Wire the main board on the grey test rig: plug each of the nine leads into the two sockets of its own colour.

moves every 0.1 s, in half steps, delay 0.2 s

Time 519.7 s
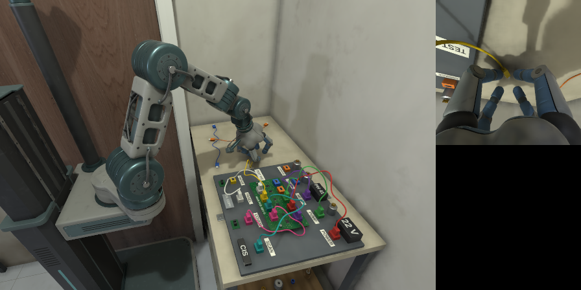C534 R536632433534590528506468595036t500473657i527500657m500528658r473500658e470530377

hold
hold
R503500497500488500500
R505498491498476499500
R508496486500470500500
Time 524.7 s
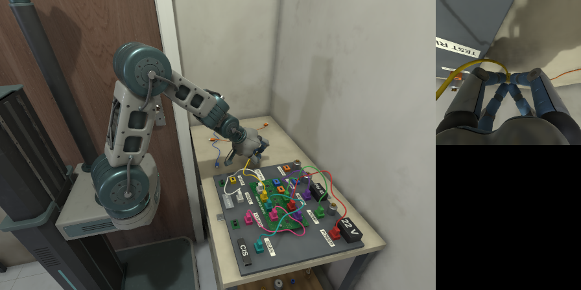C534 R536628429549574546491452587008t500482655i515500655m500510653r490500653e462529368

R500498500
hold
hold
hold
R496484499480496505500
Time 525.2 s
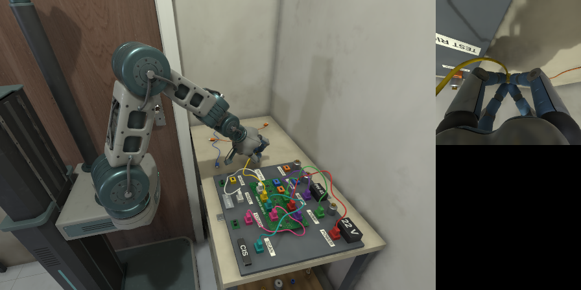C534 R536627429549574546491452587008t500482655i515500655m500510653r490500653e462529368

R490466497460492510500
R480458497448484508500t500511495i484499492m500490495r510500495
R473466493441478504500t500513493i480499489m500486492r514500492
R469470491439474504500t500516492i477499486m500483489r517500489
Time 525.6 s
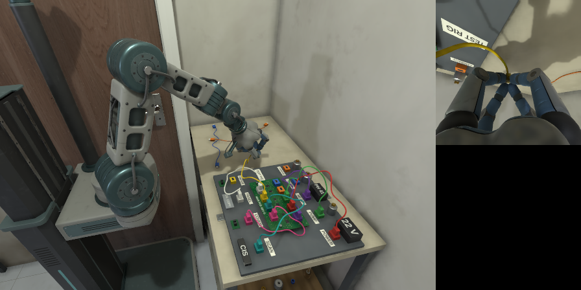C534 R534622427543585530487473595008t500483655i515500655m500510653r490500653e460526369

R467472491438474508500t500518490i474499483m500480486r521500486
R464476488437472512500t500521488i471499480m500477483r523500483
R459480484437468516500t500522486i468499476m500474480r526500480
R453488481440466523500i468499476
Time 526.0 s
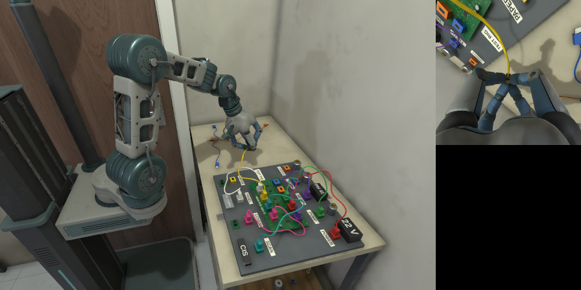C534 R527617424537593499468514594006t500483655i514500655m500509652r491500652e460525377

R449496475442464530500i468499476
R447500473445464535500i468499476
R448504471446466537500
R453518466453470537500
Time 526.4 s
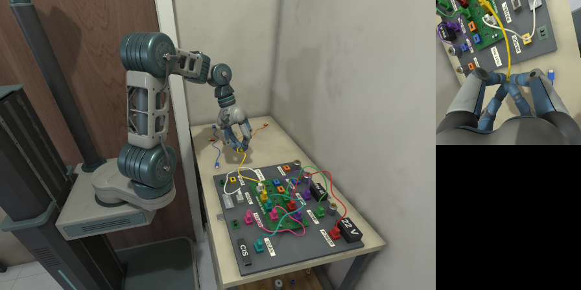C534 R517615418524592468441540570006t500483655i514500655m500508652r491500652e463526389

R461534460461474535500
R476546458475484524500
R489548464486492513500t500517490i474499483m500480486r520500486
R496532478494496507500t500512494i482499489m500488492r512500492
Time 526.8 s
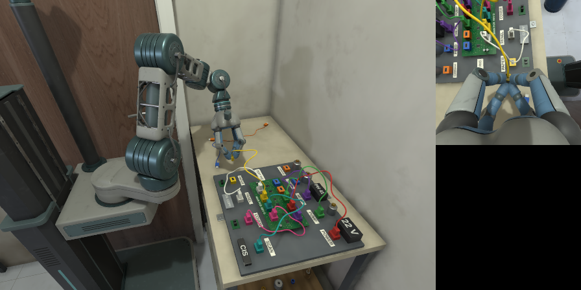C534 R509621409512584447421540546006t500483655i514500655m500508652r491500652e466529400

Rt500515492i478499486m500484489r516500489
Rt500514492i479499487m500485490r515500490
Rt500509496i487499493m500493496r507500496
Ri487499493
Ri487499493
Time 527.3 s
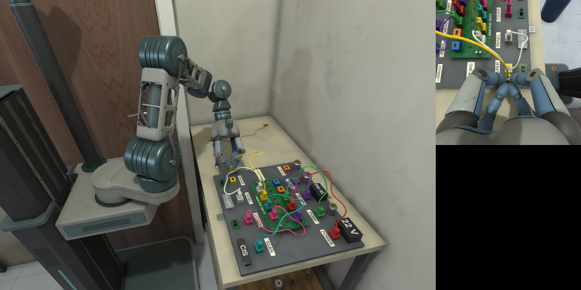C534 R508625406511583445419539544007t500483655i514500655m500509653r491500653e467530401

Ri486499492m500492495r508500495
Ri486498492
Ri486498492
R500502492500498500500i486498492
R503504476499494498500i486498492
R502506463499490498500i486498492
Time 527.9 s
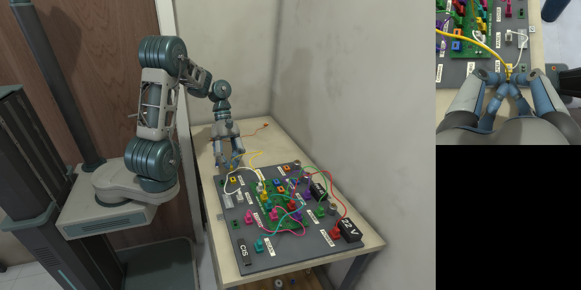C534 R508625406511583445419539543008t500482656i515500655m500510653r490500653e467530400

R501508465499490498500i486498492
R503508476498492499500i486498492
R502506486i486498492
R502506494500498500500i486498492
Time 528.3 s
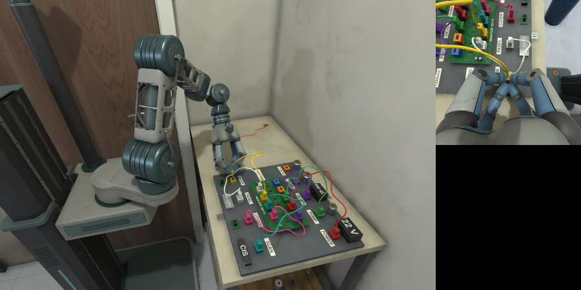C534 R509627399516582445417541538008t500482656i515500655m500510653r490500653e466529396

R499508498i486498492
R500508500i486498492
R500506500i486498492
R502508501t500511494i484498491m500490494r510500494
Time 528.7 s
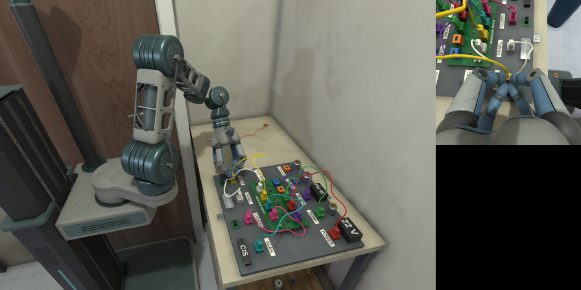C534 R509628398516582445417541537008t500482656i515500655m500510653r490500653e466529396

R502510501t500514492i481498488m500486491r514500491
R502508501t500516491i477498486m500483489r517500489
Rt500518490i474498483m500480486r521500486
Rt500520488i471498480m500477483r523500483
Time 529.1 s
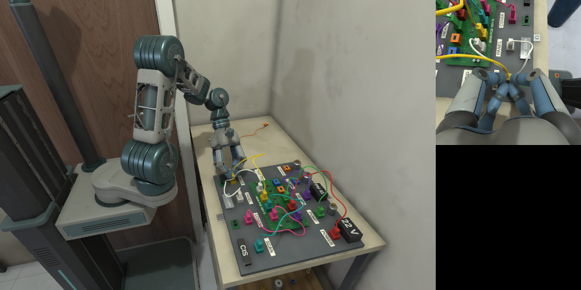C534 R509629398516582445417541537007t500483655i515500655m500509653r490500653e466529396

Rt500522486i468498476m500474480r526500480
Ri468498477
Ri468498477
Ri468498477
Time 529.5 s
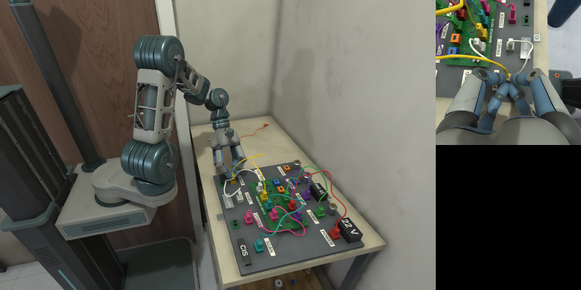C534 R509629398516582445417541537006t500484655i514500654m500509652r491500652e466529396

R501508502i468498477
R501510504i468498477
Ri468498477
R502510507i468498477
R502510509
R501510511
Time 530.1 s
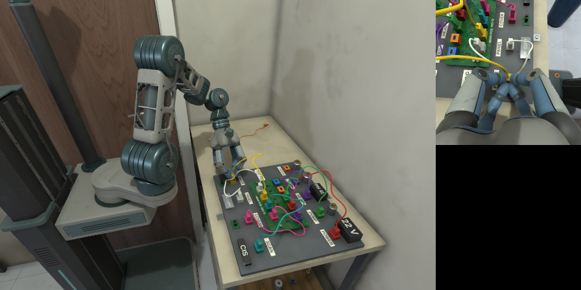C534 R509629399516582444417542537006t500484655i514500654m500509652r491500652e466529397

hold
R500510506
hold
hold
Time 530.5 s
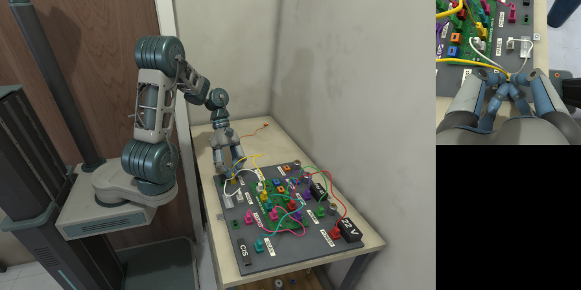C534 R509629399516581444417542537006t500483655i514500654m500509652r491500652e466530398

hold
R500510506502496501500
R500510506502492501500
hold
R502510509503494503500
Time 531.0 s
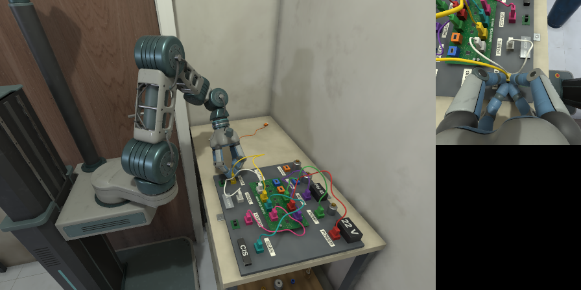C534 R509629399518581444416542535006t500483655i514500654m500509652r491500652e466529397

hold
hold
R503508505502498501500
hold
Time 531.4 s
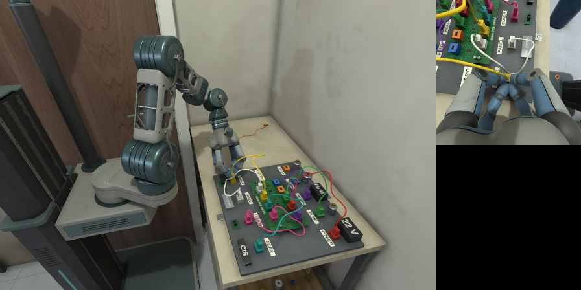C534 R509629400518581445416542534006t500483655i514500654m500509652r491500652e466529397

R501508504
hold
hold
hold
